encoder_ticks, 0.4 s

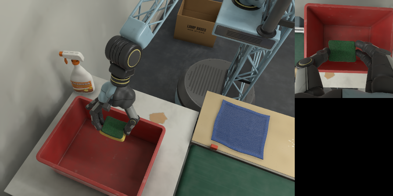R joints -58 52 17 64 -6 43 71, 389 899 253, 0 41 -91, 100 -1 0, 74, tips 0 -53 176, 30 41 178, 0 44 179, -30 120 161. Torso joints 472. Camera 163 1218 1014, 17 -52 -84, -93 -37 3
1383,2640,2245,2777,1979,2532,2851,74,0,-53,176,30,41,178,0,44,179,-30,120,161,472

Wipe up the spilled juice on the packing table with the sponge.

1399,2501,2250,2950,1996,2500,2871,58,0,-50,176,30,40,178,0,39,178,-30,120,161,472
